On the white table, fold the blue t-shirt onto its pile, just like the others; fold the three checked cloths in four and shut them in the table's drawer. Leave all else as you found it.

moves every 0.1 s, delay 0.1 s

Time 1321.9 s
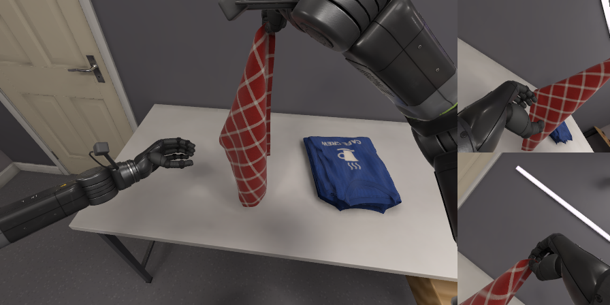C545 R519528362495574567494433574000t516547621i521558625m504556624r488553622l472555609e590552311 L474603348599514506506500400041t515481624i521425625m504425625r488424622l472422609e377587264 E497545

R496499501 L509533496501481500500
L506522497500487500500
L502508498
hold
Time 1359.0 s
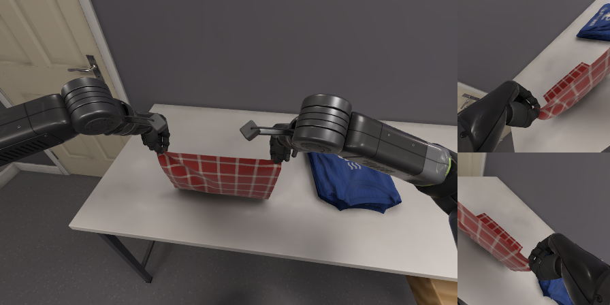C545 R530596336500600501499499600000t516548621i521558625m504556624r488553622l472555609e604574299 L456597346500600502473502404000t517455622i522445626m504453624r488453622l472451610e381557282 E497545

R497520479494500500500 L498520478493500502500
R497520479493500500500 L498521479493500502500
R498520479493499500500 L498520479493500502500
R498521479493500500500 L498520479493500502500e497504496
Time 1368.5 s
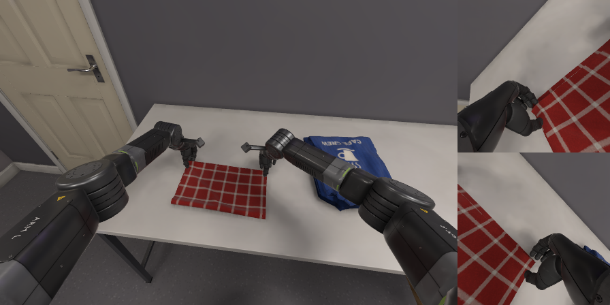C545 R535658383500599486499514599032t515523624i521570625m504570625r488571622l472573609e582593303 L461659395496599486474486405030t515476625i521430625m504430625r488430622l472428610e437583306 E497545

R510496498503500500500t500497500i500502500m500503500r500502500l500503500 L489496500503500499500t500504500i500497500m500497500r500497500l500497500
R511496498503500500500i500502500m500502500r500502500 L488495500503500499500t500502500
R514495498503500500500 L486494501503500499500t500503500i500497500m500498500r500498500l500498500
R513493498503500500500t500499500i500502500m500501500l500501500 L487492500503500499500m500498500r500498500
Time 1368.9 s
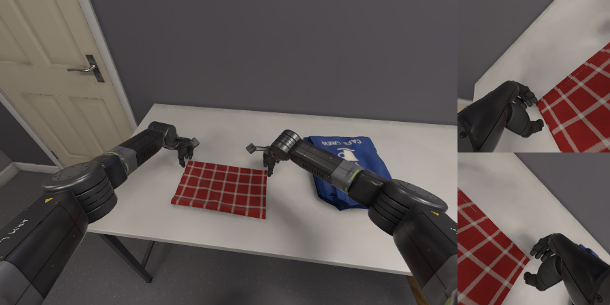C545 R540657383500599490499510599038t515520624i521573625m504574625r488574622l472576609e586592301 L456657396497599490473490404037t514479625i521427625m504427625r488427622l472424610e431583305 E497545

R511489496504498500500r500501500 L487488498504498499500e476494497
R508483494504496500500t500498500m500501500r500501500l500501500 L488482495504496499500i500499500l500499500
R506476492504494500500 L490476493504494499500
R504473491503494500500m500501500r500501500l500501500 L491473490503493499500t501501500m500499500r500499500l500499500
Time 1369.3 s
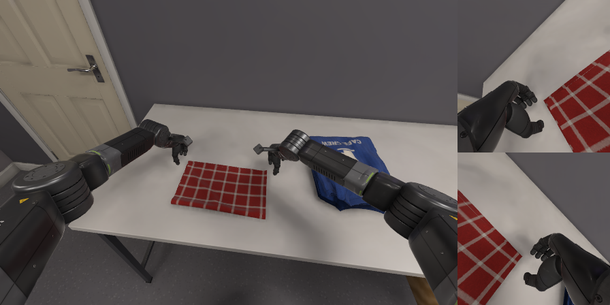C545 R544652382501600495495505600041t514519624i521575625m504575625r488575622l472577609e592591298 L452652395499600495477495403040t514481625i521425625m504425625r488425622l472423610e421581303 E497545

R504471490503493501500 L492471490503493499500
R503472490503493501500 L492473490503493499500
R502482493502495500500 L495482493
L498492496501498500500
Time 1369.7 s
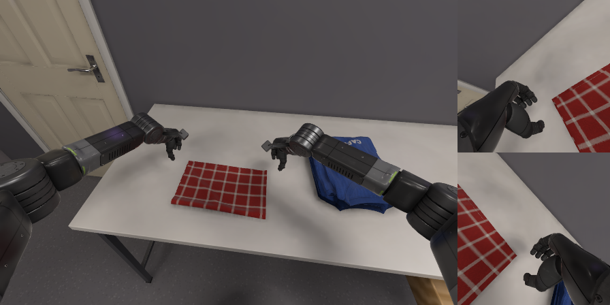C545 R545642379500600500486500599042t514518624i521575625m504575625r488576622l472578610e600588295 L449642392500600500486500401042t515481625i521425625m504424625r488424622l472423610e409576301 E497545

L500498499
hold
hold
B500498503
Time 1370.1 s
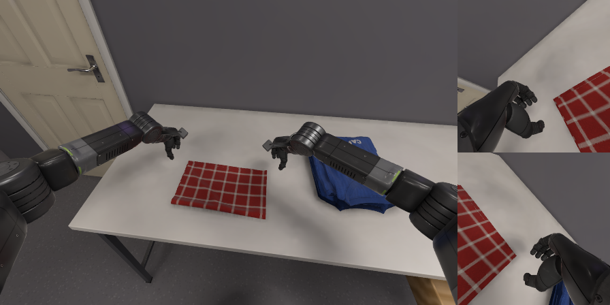C545 R545641379500600500485500599042t514518624i521575625m504575625r488576622l472578610e601587295 L448641392500600500487500401042t515481625i521425625m504424625r488424622l472423610e408576300 E497545

B500492512
B499483526
L502499499 B499473540
B499464551
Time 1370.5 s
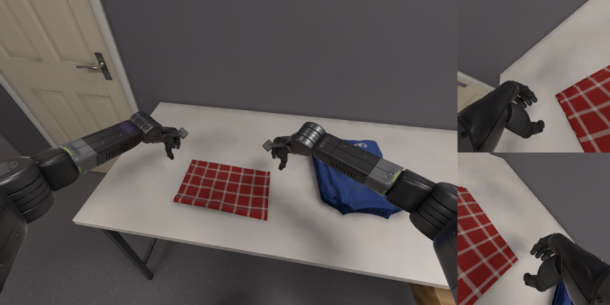C545 R546641379501600500485500599042t514518624i521575625m504575625r488576622l472578610e603587293 L449641392500600500487500401042t515481625i521425625m504424625r488424622l472423610e409576301 E497545

B500457561
B500453569
R500499500 B501448577
B501446580
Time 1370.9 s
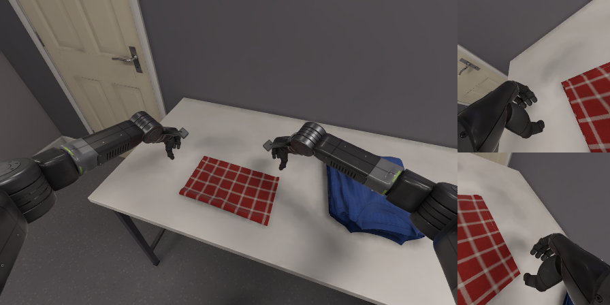C545 R546641379500600500485500599042t514518624i521575625m504575625r488576622l472578610e601587292 L448641392500600500487500401042t515481625i521425625m504424625r488424622l472423610e407576303 E497545

B501446580
B500448577
B500451573
B500456565
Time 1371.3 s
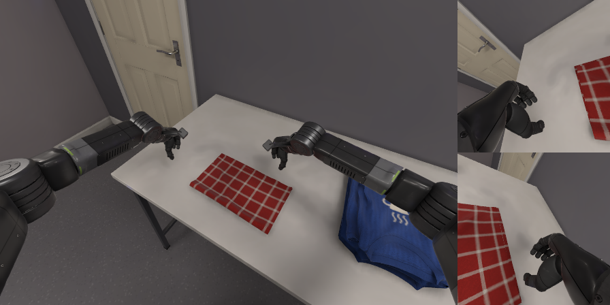C545 R545641379500600500485500599042t514518624i521575625m504575625r488576622l472578610e600587293 L448641392500600500487500401042t515481625i521425625m504424625r488424622l472423610e407576303 E497545

B500462555
B500470544
B499478532
B499489517
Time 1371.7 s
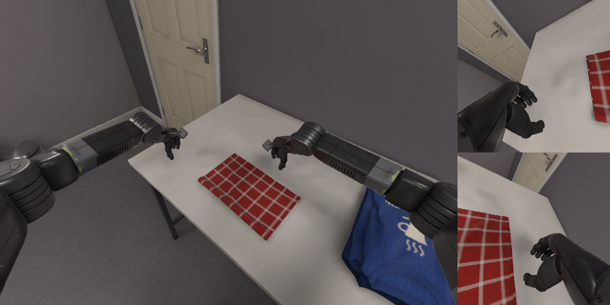C545 R545641379500600500485500599042t514518624i521575625m504575625r488576622l472578610e600587294 L448641392500600500487500401042t515481625i521425625m504424625r488424622l472423610e406576301 E497545

hold
hold
hold
hold
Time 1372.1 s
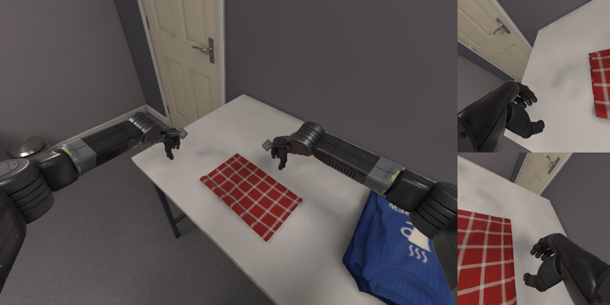C545 R545641379500600500485500599042t514518624i521575625m504575625r488576622l472578610e601587295 L448641392500600500487500401042t515481625i521425625m504424625r488424622l472423610e408576300 E497545

hold
hold
hold
hold
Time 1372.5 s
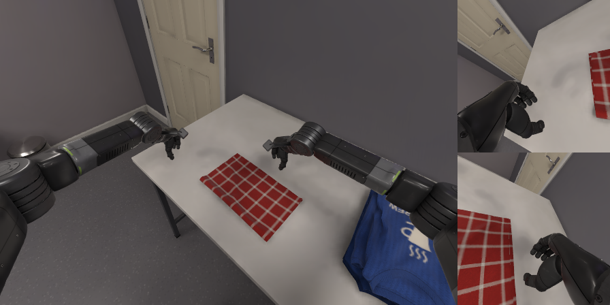C545 R546641379500600500485500599042t514518624i521575625m504575625r488576622l472578610e601587295 L448641392500600500487500401042t515481625i521425625m504424625r488424622l472423610e407576300 E497545

hold
R497501498500495500500 L511500489500496499500
R496503498500490501500 L524502479500492499500
R495504498500487501500 L532503472500490499500
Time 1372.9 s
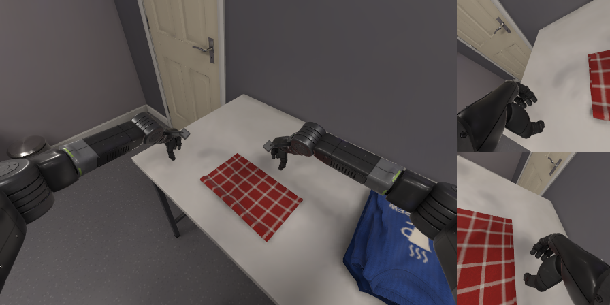C545 R545642379500600500480500598042t514518624i521575625m504575625r488576622l472578610e602587295 L451641389501600500490500400042t515481625i521425625m504424625r488424622l472423610e407576300 E497545

R495504497500486501500 L531503473500489499500
R494504497500486501500 L531503473500489499500
R494504498500487501500 L530503474500490499500
R494504498499487501500 L530503474500490499500
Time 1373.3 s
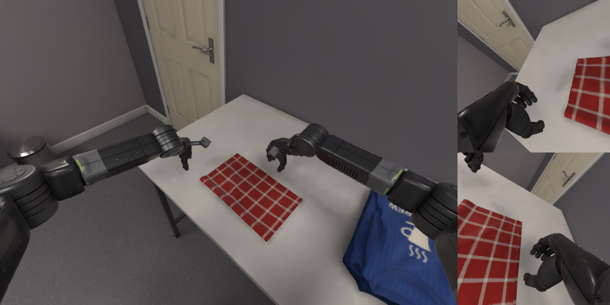C545 R543644378499600499462500593042t514518624i521575625m504575625r488576622l472578610e602587295 L464643379502600501506501400042t515481625i521425625m504424625r488424622l472423610e408579299 E497545

R494503498499487501500 L530503474500490499500e514507504
R494504498500487501500 L531504473499490499500e517507505
R493505498500487501500 L531505475499490499500e520509505
R493506497499487501500 L531507476500489499500e523512504
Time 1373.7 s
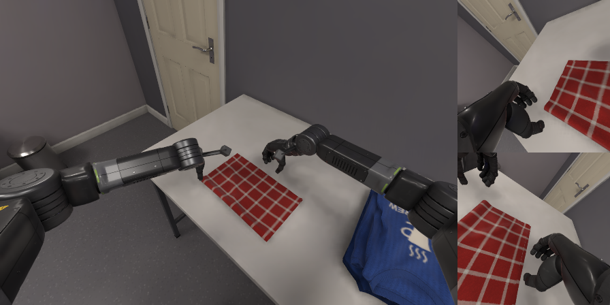C545 R540646378498600498446500584042t514518624i521575625m504575625r488576622l472578610e601587296 L476645369503600501520500402042t515481625i521425625m504424625r488424622l472423610e413582300 E497545

R493506498499486501500 L532508477500489499500e526513504
R493507499500486501500 L532509477500489499500e529514503
R492508499500486501500 L532510479500489499500e531514502
R492508498499487501500 L531510479501489499500e532514501
